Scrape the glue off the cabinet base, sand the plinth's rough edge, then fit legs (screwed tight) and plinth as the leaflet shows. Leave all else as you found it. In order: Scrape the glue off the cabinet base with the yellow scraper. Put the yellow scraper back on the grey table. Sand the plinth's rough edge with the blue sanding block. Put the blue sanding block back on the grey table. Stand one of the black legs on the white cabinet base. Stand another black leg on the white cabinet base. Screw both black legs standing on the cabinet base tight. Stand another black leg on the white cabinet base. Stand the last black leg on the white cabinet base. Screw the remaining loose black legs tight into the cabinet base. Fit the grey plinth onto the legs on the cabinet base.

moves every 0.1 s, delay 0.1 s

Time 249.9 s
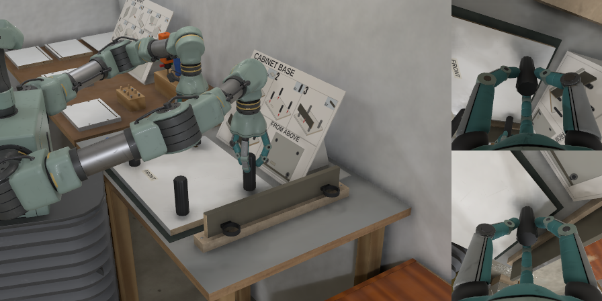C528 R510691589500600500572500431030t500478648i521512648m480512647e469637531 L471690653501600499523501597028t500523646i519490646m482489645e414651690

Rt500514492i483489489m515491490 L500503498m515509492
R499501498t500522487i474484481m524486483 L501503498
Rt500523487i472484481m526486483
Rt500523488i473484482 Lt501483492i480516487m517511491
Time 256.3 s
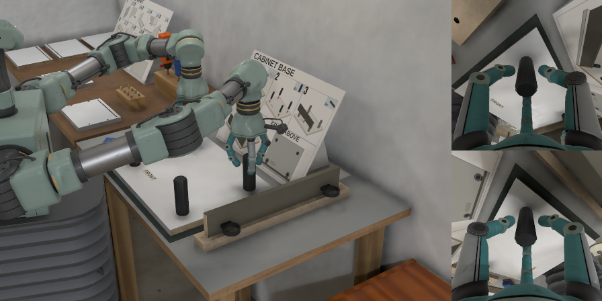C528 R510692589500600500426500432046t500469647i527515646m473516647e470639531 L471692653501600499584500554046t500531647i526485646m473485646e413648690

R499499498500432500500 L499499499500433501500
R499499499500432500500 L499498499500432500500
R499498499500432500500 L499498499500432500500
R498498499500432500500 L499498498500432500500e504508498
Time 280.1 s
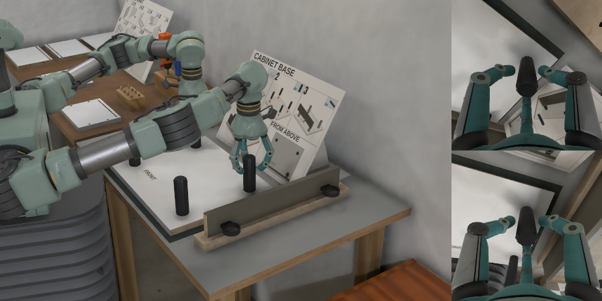C528 R510692589500600499536500407045t500470647i527515646m474515647e469636531 L472693653500600500480500598045t500530646i526485647m473485646e413648690

R499499498501432500500e501504503 L499500499500481500500t500489500i489506500m510506500
R498498498500432500500 L499499499500493500500t500497499i496502499m504502499
R499499498500432500500 Lt500490495i487508493m512508493
R499499498500432500500 Lt500481490i477514484m523514485
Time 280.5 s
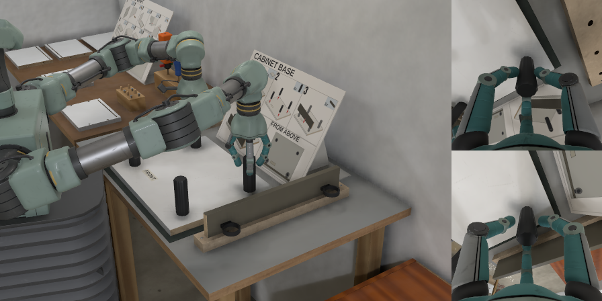C528 R510692589500600500592500460045t500470647i527515646m474515647e469636531 L471693653500600499456501590030t500523647i520489647m480488647e413650690

R499499499500443500500t500509500i493496500m508495500 Lt500477487i472516480m527516481
R498499499500462500500t500512500i490494500m511494500 Lt500478488i473515482m526516482
R498499498500481500500t500512500i490494500m511493500
Rt500501500m505497500 Lm525516483
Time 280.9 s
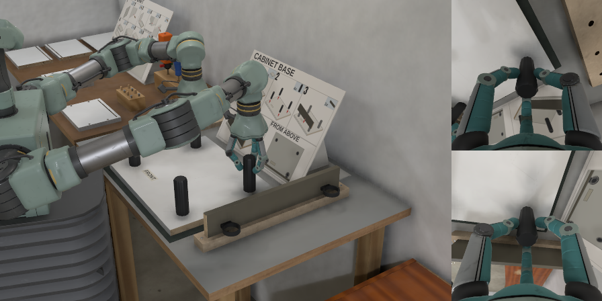C528 R510692589500600500598500519031t500477647i521512647m480512647e469635531 L471693653500600499456501590027t500522646i519489646m482489646e413650690

R499500498t500506497i494496497m508496496
Rt500515493i483489490m519489489
Rt500523488i474484482m528485481
Rt500525487i472484481m529484480
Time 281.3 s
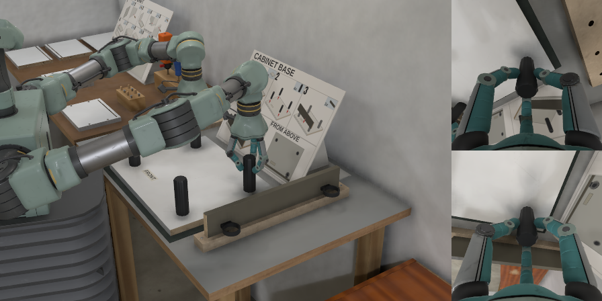C528 R510693589500600500597500522028t500478647i520511647m481510647e469635531 L471693653500600499456501590027t500522646i518489646m482489646e413650690

Rt500524487
hold
hold
L499497498
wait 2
R499498498500519500500 L499497499500523500500
R499499498500538500500 L499497499500546500500
R499499498500554500500 L499497499500565499500
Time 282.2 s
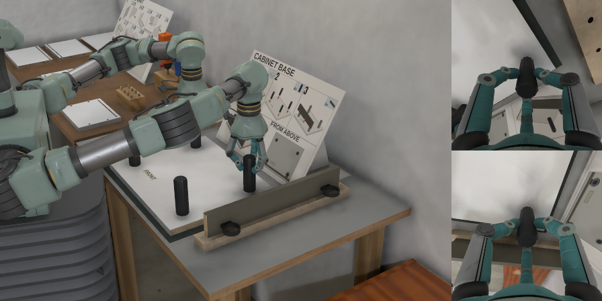C528 R510693589499600500599501513027t500479646i520511646m482511647e469635531 L471693653500600499467501594027t500522646i518489646m481490646e413650690

R498499498500558499500 L499497499500570499500i475517482
R499499498500559499500 L499497499500571499500
R499499498500559499500 L499497498501571499500
R499499498500559500500 L499497498501571499500
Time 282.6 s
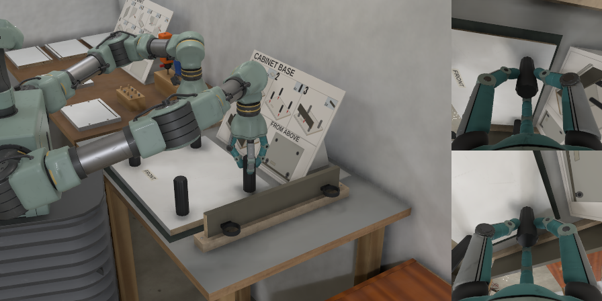C528 R510693589500600500586500449027t500479646i520511646m482511647e469635531 L471693653500600499544501590027t500522646i518489646m481490646e412646690

R499499498500560500500 L499497498500571499500
R499499498500560500500 L500497498500571500500
R499499498500557499500 L500497499500572500500
R500499498500541499500i469488481m525480482 L500497498501572499500
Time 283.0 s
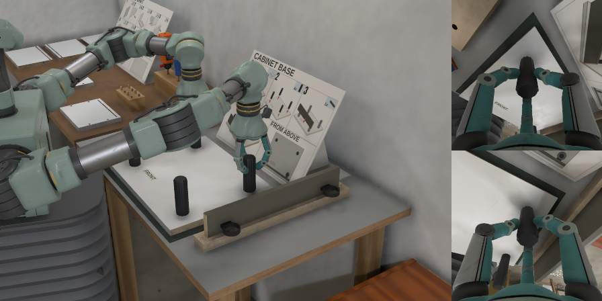C528 R510693589499600500535500406027t500479646i522508646m485513646e469636531 L471693653500600499596500529027t500522646i518489646m481490646e411642690

L499497498500572499500
Ri465492481m520477483 L499497498500571499500
L499497498500571500500
Ri463494481m517475484 L499497498500571500500
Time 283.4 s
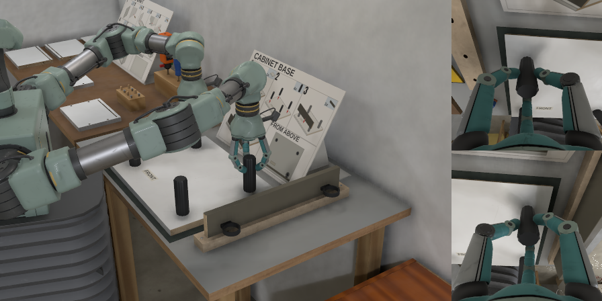C528 R509693589500600500509500400028t500480646i525506646m488515645e469637531 L471693653500600499586499449027t500522646i518489646m481490646e411639689

L499497498500572500500i475518482m526514483
Rt501522488i462495480m517473483 L499497498500572500500
L499497498500572499500
Rt501522488i462496480m516472483 L499497498500571499500
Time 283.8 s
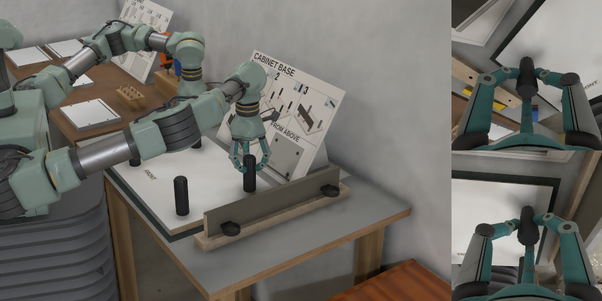C528 R509693589500600500509500400027t500480646i524507646m488515646e469636531 L472693653500600499520499402027t500522646i518489646m482489646e410636689

R502498497500502500500 L499497498500567499500
L498497498500548500500
Rt501522489i461497480m515471483 L498497498500527500500i478521483m528511483
Rt501523489i461498480m515470483
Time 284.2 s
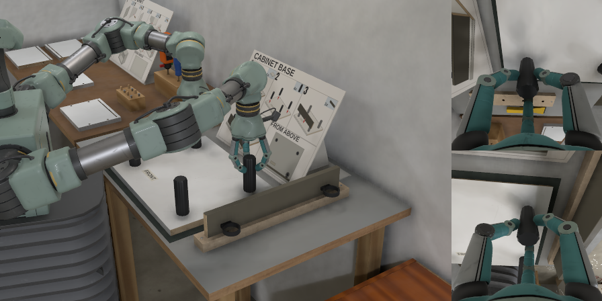C528 R510693589499600500509500400027t500479646i524507646m487514646e469636531 L472693653501600499453500412027t500522646i515486645m479493646e410633688

Rt501523488m515470482 Li480524483m531508483
Rt502523488m518469481
Rt502523487i464499480 Li481525483m532506483
Rt502523488m519468480 L497497499500505500500
Rt502523488i464500480m518468480 L497497499500514500500
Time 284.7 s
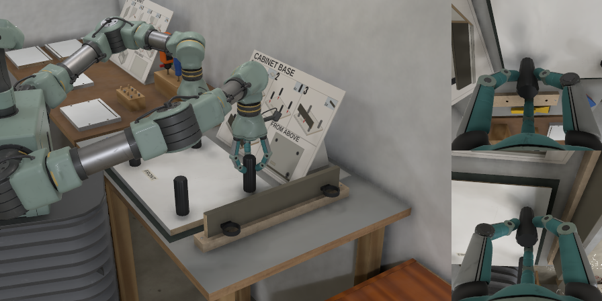C528 R510693589499600500509500400027t500479646i521507646m484514646e469636531 L472693653501600499450499414027t500522646i515486645m478493646e410633688

Rt502523488 L497497499500517500500i482526482m533505482
Rt502524488m518467480 L497497499501513500500
Rt502524488 L498497499501507500500i482528482m534502483
Rt502524488
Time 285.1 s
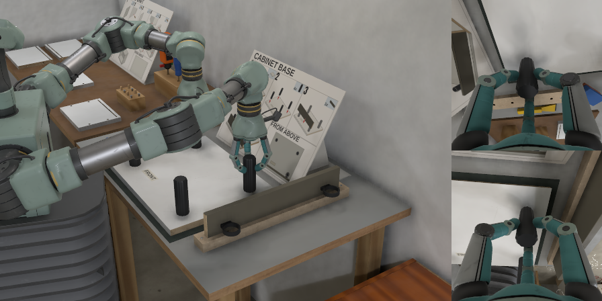C528 R510693589500600500509500400027t500478646i520509646m484513646e469636531 L472693653500600499438499421027t500522646i515486645m478495646e410633688

Rt502524488i464499481 L499497498500502500500t499479489i482530481m532500483
Rt502524488 Lt499479489m533499484
Rt501518491i471497485m516475485 Lt499484493i483523486m526502488
R498498498t500506498i491498497m506493497 L499496498t500494498i494507497m508501497
Rt500499500i501500500m499500500 Lt500501500i501500500m499500500
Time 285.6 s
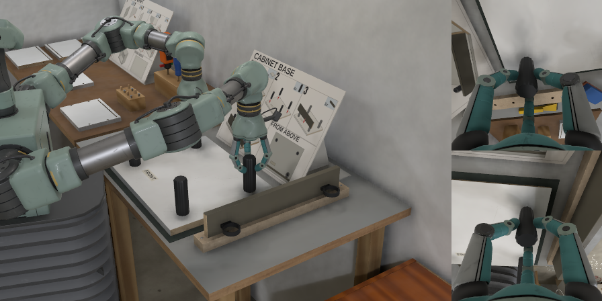C528 R510693589500600500509500400027t500478646i519509646m484513646e469636531 L472693653500600499437500422027t500522646i516485646m479495645e410633688

R498497498t500498500i502501500m498501500 L499495498t500502500i502500500m498499500
Rt500498500i502502500m497501500 Lt500503500i503500500m498498500
R499497499t500497500i502503500m496501500 L499496499t500504500i503499500m498498500
R499495499t500493499i505505500m492502500 L499495499t500506500i507499500m496493500
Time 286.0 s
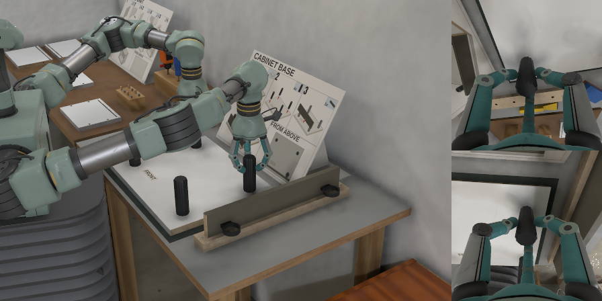C528 R510692589500600500508500400033t500474647i523510646m481515647e469636531 L472692653500600499436500423034t500525646i519484646m476494646e410632688

R499485499t500494499i504504500m493501500 L499486499i507500500m497493500
R498472498501500499500t500497500i503503500 L499474500m498494500
R499461494502498497500m497500500e495483497 L498461502500500497500i503501500m500496500
R501457488504495493500t500498500i502502500m497501500 L496456505499500492500t500501501
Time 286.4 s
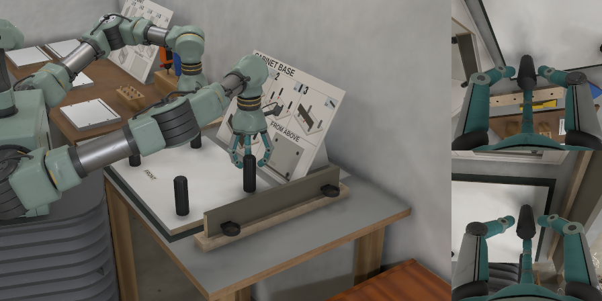C528 R511687589500600500508500400045t500469647i527514646m474516647e468634532 L472687653500600499436500423044t500530646i525484646m473486646e409630687

R504466479506492489500t500498500 L494461509499500486500
R507477474507490485500 L493471513498500482500
R508488470508489483500m499500500 L493481516498500479500
R508493470509488482500 L493486517497500478500
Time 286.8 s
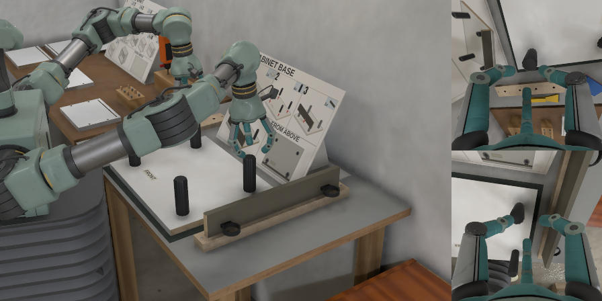C528 R512676583513599506517504402049t500467647i528516646m472517647e468628521 L471675657516599497437508423045t500531647i526484646m473485646e401627691

R508497470509488482500 L493488518497500477500
R508499470509488481500 L492488518497500477500
R508502470508489481500 L492488518497500477500
R508505470507489481500 L492488517497500477500
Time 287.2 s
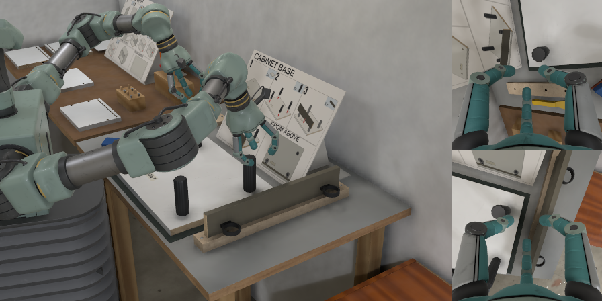C528 R516676573533593519532508406050t500467647i528516646m472517647e469630500 L469672663541591493441521422045t500531647i526484646m473485646e387634699

R508509470506489480500 L493488517497500477500
R509511470506489480500 L493488517497500477500
R509513470506490480500 L493488517497500477500
R508514471506490481500 L493489516498500479500
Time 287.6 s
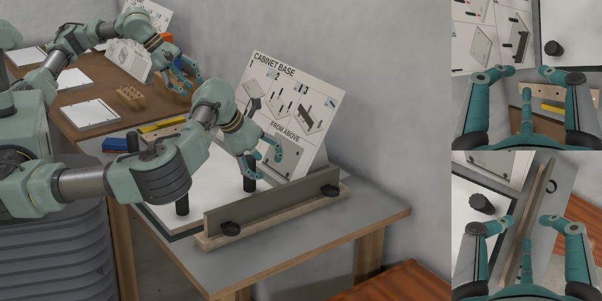C528 R519678564550581530545505411050t500467647i528516646m472517647e467636482 L468668669564576489448532421045t500531647i526484646m473485646e372643705

R505515479504493486500 L495492511498500485500
R502514487502496491500 L497495506
R500510495
hold
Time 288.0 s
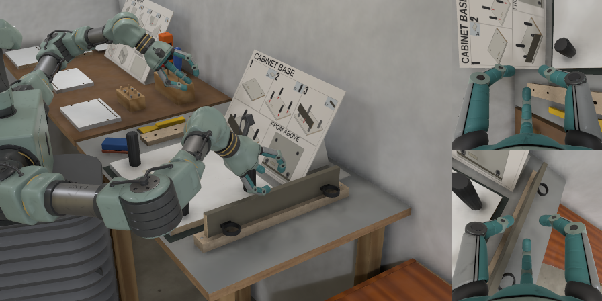C528 R521683557560571537552500415050t500467647i528516646m472517647e464645469 L467665673575564487454538420045t500531647i526484646m473485646e362650707

hold
hold
hold
hold
hold
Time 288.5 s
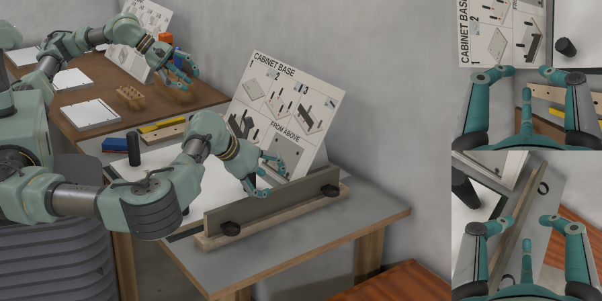C528 R521684557560571537552500415050t500467647i528516646m472517647e464646469 L467665673575565487454538420045t500531647i526484646m473485646e362650707

hold
hold
R500499499
R500499500 L499499499
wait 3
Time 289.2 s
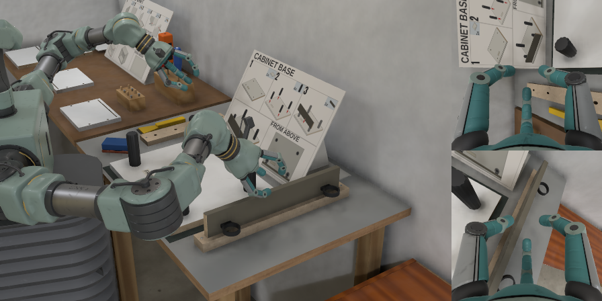C528 R521684557560571537552500415050t500467647i528516646m472517647e464646469 L467665674575565487454538420045t500531647i526484646m473485646e362650707

L499499498
hold
R500501499
R505510503
R510520506
R513528508501499500500
R512529507
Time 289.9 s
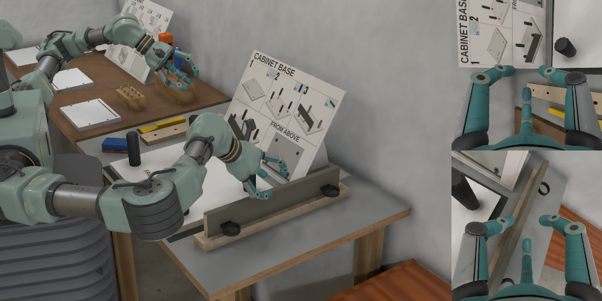C528 R523687559560571537552500415050t500467647i528516646m472517647e465648470 L467665673575565487454538420045t500531647i526484646m473485646e362650707

R508527505
R503523502t500504500i497499500m504498500
R500515500t500512500i490495500m511494500
R499508499t500512500m511494500 L499498499
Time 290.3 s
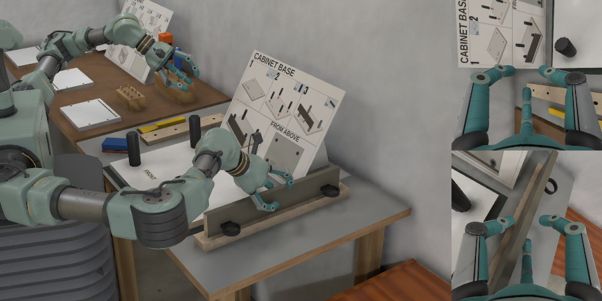C528 R526697561560571538553500415049t500468647i528516646m472516647e467654472 L467666673575565487454538420045t500531647i526484646m473485646e362650707

R499502499t500512500i490494500m511493500
R499501498t500512500i490494500m511493500
R499501498t500505500i490494500m505497500
R499501498t500504498i496497498m505496497
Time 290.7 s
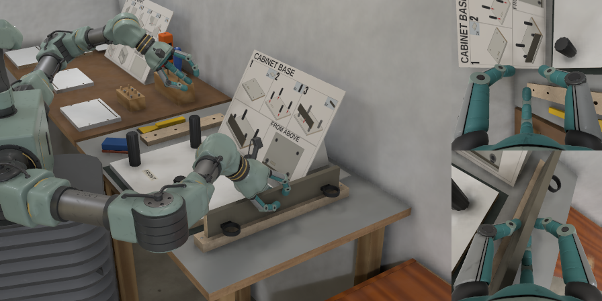C528 R526699561560571538553500415021t500482647i517510647m484510647e467656472 L467665673575565487454538420045t500531647i526484646m473485646e362650707

Rt500513492i488491491m514490489
R500502499t500522487i481487484m522485483
R499501499t500524485i481485484m521484483
Rt500525485i485485488m515484488
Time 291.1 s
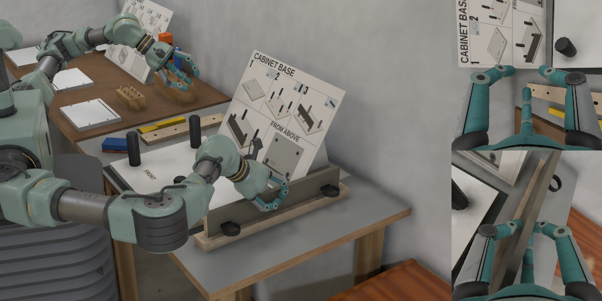C528 R526700561560571538553500415010t500483646i508508643m494508643e467656472 L467666673575565487454538420045t500531647i526484646m473485646e362650707

Rt500524487i487484489m513483489
Rt500523487i482486486m518484485
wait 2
R499491498
R498482498
R496471496
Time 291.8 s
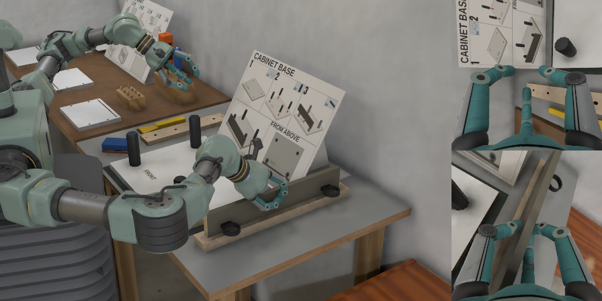C528 R526700561560571538553501415008t500483646i506508642m495508643e467656472 L467666673575565487454538420045t500531647i526484646m473485646e362650707

R492461494
R486451490
R479442486
R475436483
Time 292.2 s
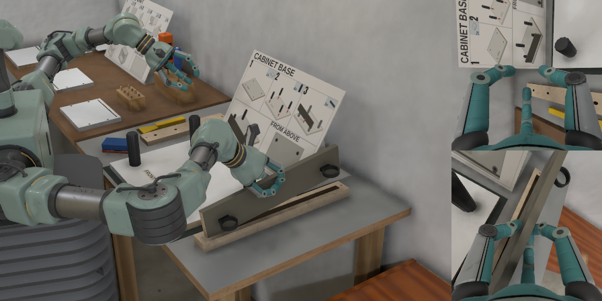C528 R524687559560571538553500415008t500483646i506508642m495508643e465650471 L467665673575565487454538420045t500531647i526484646m473485646e362650707

R472435483
R468442487498494501500
R463454494497488502500
R461470502495482503500
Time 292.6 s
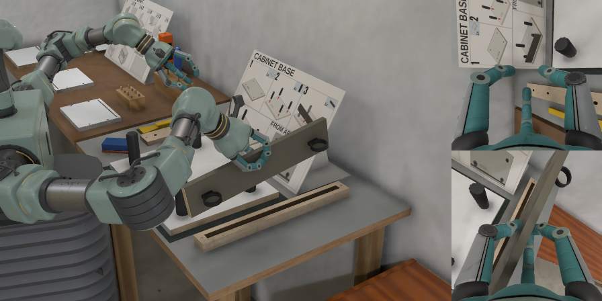C528 R514667554559571539555500417008t500483646i506508642m495508643e460638465 L467665673575565487454538420045t500531647i526484646m473485646e362650707

R462485508495479504500
R463494511495477504500
R463498513495476504500
R462499514496475503500
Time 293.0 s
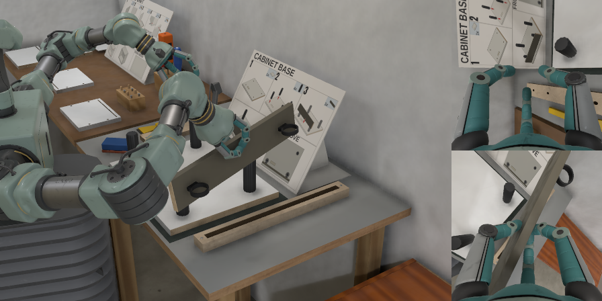C528 R501662558545576547574498433008t500483646i506508642m495508643e458634464 L467665673575565487454538420045t500531647i526484646m473485646e362650707

R461500515496475503500
R460500516497475503500
R459500516498476502500
R458500517499476502500
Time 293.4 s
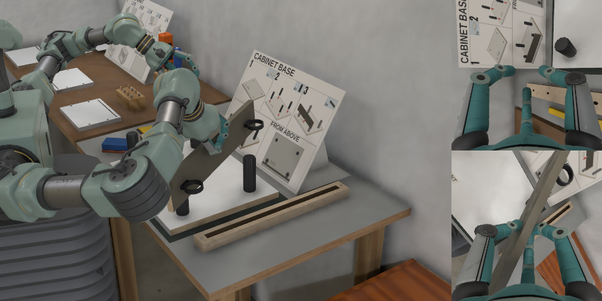C528 R488663564527580554590499457008t500483646i506508642m495508643e459634465 L467665673575565487454538420045t500531647i526484646m473485646e362650707

R457500518500476502500
R456500519501475502500
R456500520502475502500
R457501520502475502500
